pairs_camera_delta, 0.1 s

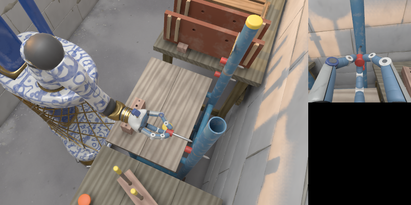R 49 105 823, 92 35 -18, -32 93 20, 17, tips 0 -16 145, 14 8 145, -15 9 145. Base. Camera 1869, -1 -43 -90

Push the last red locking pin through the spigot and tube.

position x=+5 y=+8 z=-3 rotation rx=+0.0 ry=-0.9 rz=-1.8 grip=-2 thumb thumb_x=+0 thumb_y=+25 thumb_z=-15 index index_x=-30 index_y=-17 index_z=-23 middle middle_x=+30 middle_y=-19 middle_z=-24 | base forward=+0 left=+0 turn_left=+0.0
